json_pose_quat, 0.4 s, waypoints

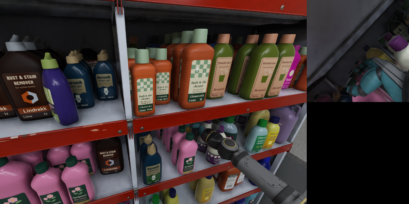R 549 -63 1257, 43 90 10, 90 -43 -1, 40, tips 12 13 104, 20 65 105, 5 65 105. Base. Head -7 24. Camera 31 146 1593, 91 -12 -41, -13 -99 0
{"arm": {"position": [0.549, -0.063, 1.257], "rotation": [0.398, -0.569, -0.354, -0.627], "gripper": 0.040, "thumb": [0.012, 0.013, 0.104], "index": [0.020, 0.065, 0.105], "middle": [0.005, 0.065, 0.105]}, "base": [0.000, 0.000, 0.000], "head": [-0.126, 0.420]}

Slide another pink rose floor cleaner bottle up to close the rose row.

{"arm": {"position": [0.572, -0.033, 1.247], "rotation": [0.441, -0.572, -0.374, -0.582], "thumb": [0.012, 0.012, 0.104]}, "base": [0.000, 0.000, 0.001], "head": [-0.124, 0.421]}
